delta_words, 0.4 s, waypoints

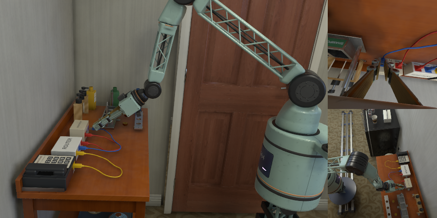R -290 598 1387, -78 63 -4, 5 0 -100, 14. Camera 652, 3 33 94, 100 -8 0

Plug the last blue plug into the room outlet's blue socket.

R left 10 up 1 near 1 tipaway 0 close 14
